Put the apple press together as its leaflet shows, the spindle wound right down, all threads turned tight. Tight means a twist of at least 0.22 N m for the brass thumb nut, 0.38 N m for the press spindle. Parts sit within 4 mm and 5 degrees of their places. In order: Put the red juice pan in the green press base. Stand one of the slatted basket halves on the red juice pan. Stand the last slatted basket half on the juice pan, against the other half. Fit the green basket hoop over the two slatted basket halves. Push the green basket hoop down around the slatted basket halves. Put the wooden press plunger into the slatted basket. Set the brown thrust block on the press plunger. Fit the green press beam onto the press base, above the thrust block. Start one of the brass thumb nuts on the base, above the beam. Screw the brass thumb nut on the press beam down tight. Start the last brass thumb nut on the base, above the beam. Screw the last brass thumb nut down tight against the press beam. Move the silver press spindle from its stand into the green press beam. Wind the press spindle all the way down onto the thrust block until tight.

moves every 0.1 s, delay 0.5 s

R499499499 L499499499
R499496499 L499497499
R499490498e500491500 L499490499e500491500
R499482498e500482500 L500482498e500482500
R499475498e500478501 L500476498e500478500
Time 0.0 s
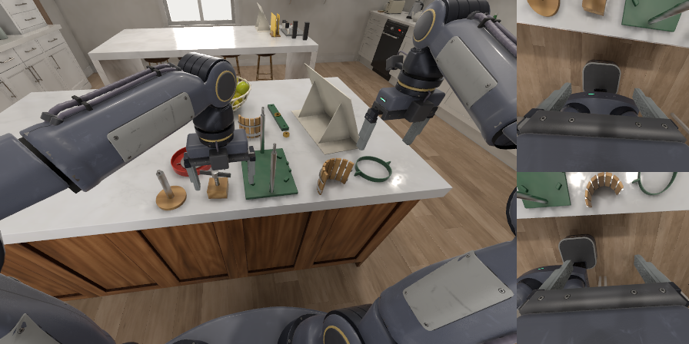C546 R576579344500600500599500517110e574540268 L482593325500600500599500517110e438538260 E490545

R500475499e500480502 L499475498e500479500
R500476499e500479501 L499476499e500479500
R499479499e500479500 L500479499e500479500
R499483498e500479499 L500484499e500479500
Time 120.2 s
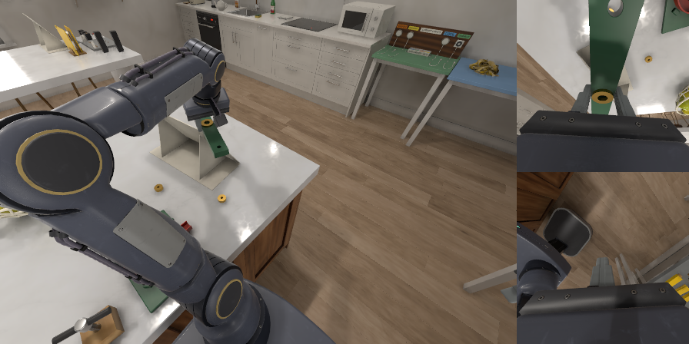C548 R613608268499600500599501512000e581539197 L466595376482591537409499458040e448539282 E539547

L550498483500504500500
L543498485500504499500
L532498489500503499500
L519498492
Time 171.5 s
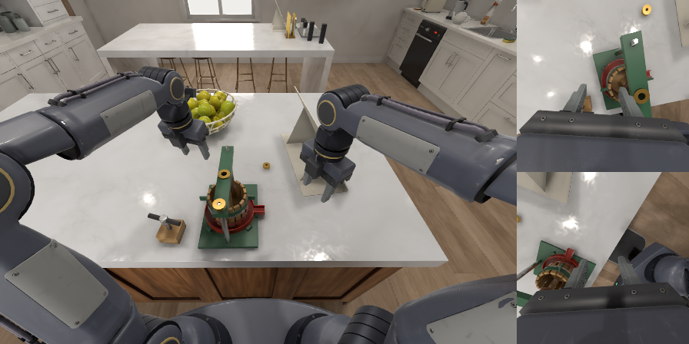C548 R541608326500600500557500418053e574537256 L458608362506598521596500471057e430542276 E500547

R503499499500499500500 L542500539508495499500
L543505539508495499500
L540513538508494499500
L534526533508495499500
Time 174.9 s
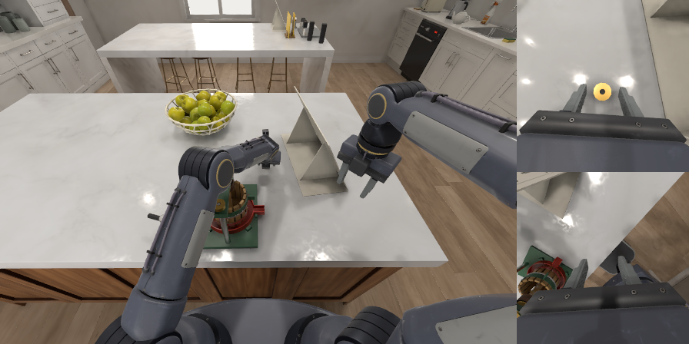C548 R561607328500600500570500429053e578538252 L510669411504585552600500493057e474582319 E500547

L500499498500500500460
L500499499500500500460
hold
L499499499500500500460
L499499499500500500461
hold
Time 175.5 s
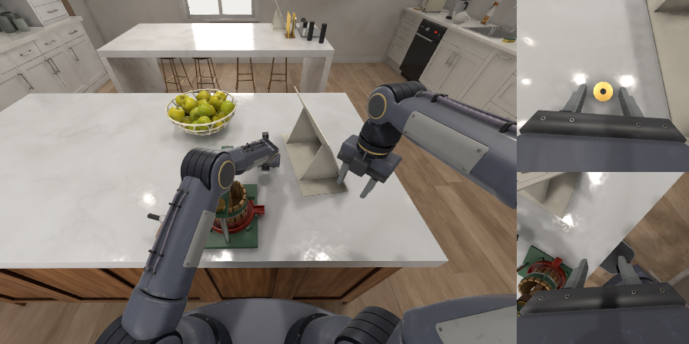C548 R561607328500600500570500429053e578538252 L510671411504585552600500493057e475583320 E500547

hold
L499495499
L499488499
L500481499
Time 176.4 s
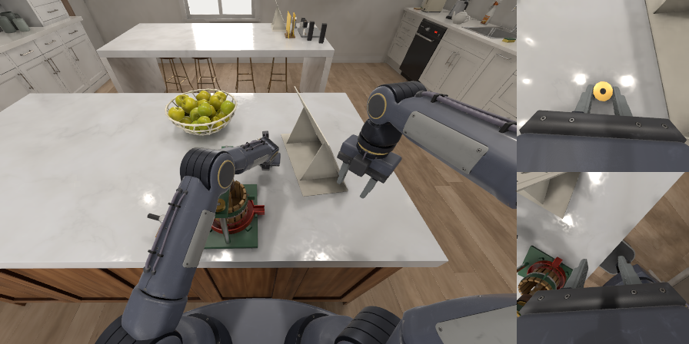C548 R561607328500600500570500429053e578538252 L510670411504586552600500493032e474583320 E500547

hold
hold
L499488499
L499474499
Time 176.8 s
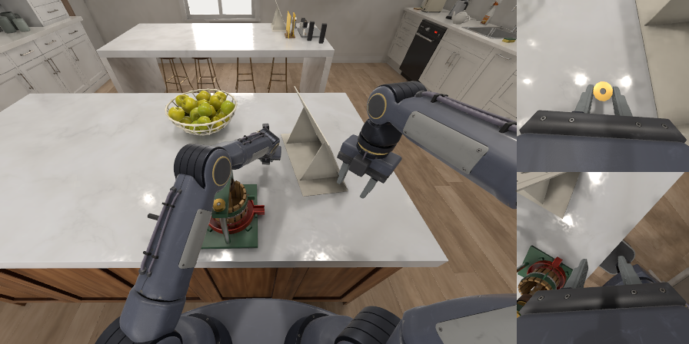C548 R561607328500600500570500429053e578538252 L510661411504586552600500493032e473579318 E500547

L499459498
L499449498
L499443499
L499444499
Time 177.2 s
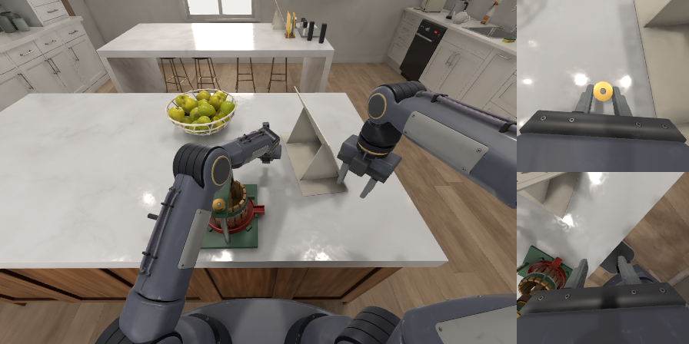C548 R561607328500600500570500429053e578538252 L510660411504586552600500493032e473578318 E500547

L499442499
L498444497
L494444494
L490445489
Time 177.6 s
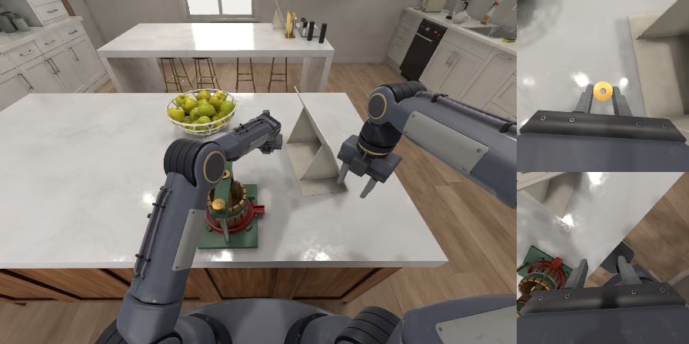C548 R561607328500600500570500429053e578538252 L510644411504585552600500493032e471572315 E500547

L483452481501501500500
L476460474501502500500e472471478
L469470466500504499500e461467471
L463480461500505500500
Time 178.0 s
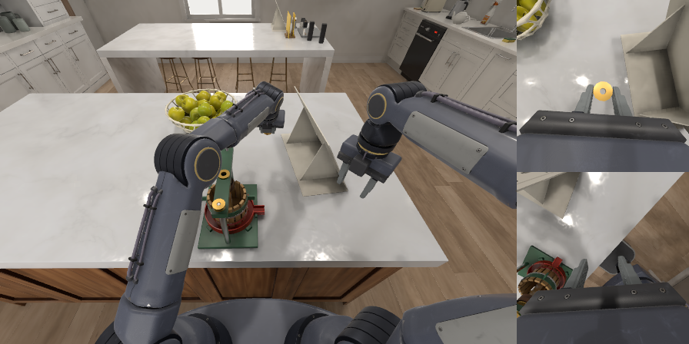C548 R561607328500600500570500429053e578538252 L510620411504586552600500493032e470567311 E500547

L461490458500506500500
L462497458499506500500
L462500458499505500500
L464501459500505500500
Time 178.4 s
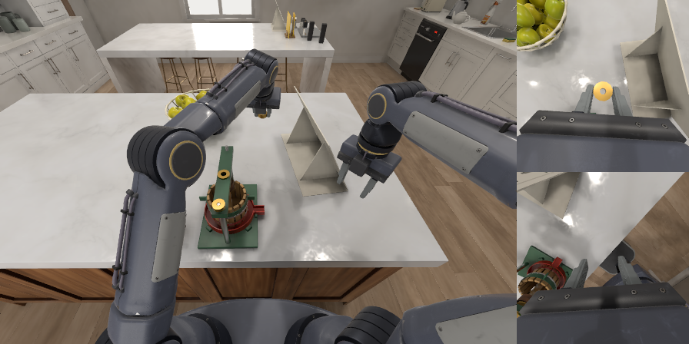C548 R561607328500600500570500429053e578538252 L503599404505585553600500491032e463557304 E500547

L467504463500504500500
L473507470500503500500
L485511483499502500500
L495513494
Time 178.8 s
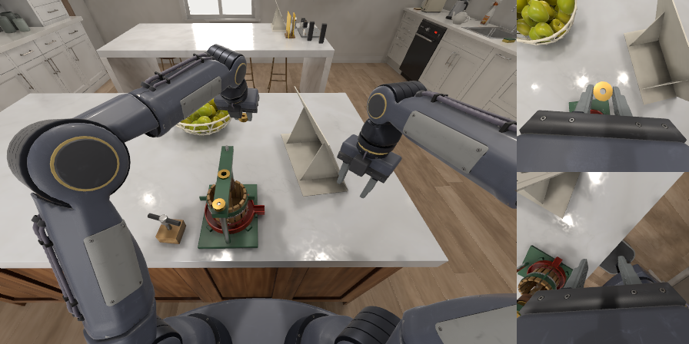C548 R561607328500600500570500429053e578538252 L487594386509585552598500483032e445544287 E500547

L499509499
hold
hold
hold
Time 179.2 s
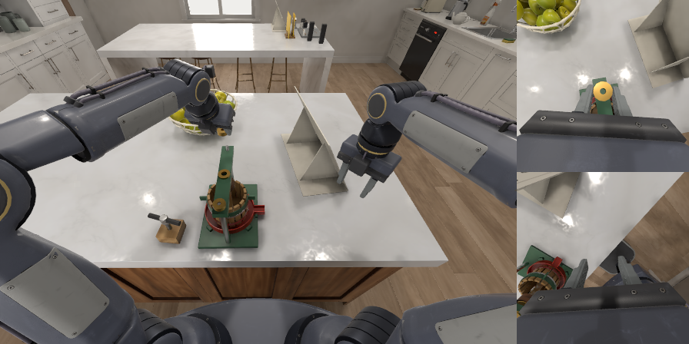C548 R561607328500600500570500429053e578538252 L474596371513584552597500476032e432540271 E500547

L502504504
L504510510
L505515513
L505515514
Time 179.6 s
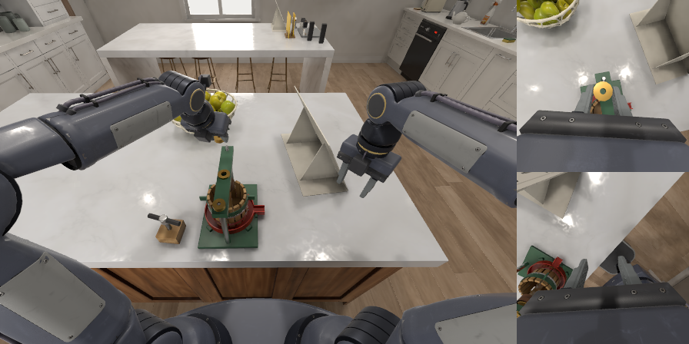C548 R561607328500600500570500428053e578538252 L472600370513585551597499476032e431540269 E500547

L505514512
L504511508
L502509504
L500508500501498500500
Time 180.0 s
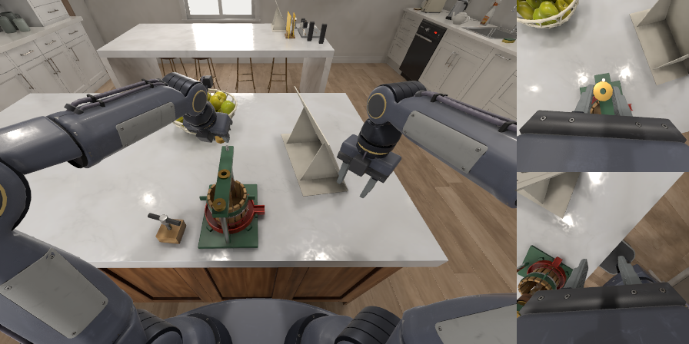C548 R561607328500600500570500429053e578538252 L473602372513585551597499476032e432540272 E500547

L499506499501491500500
L500503499500483500500
L500503499500479500500
L500503499500478500500
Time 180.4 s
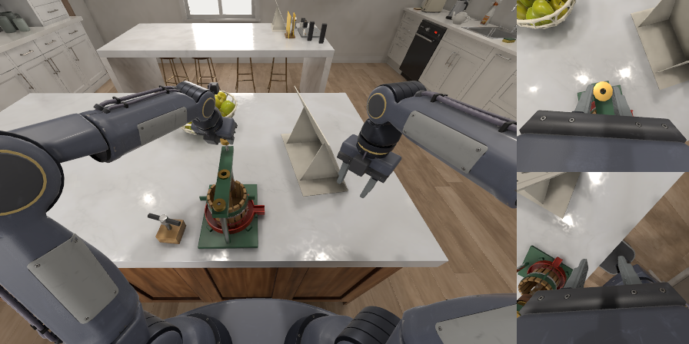C548 R561607328500600500570500429053e578538252 L475608378513585551597499476032e435542278 E500547

L499503498500478500500
L499503499500479500500
L499503499500487500500
L499504498
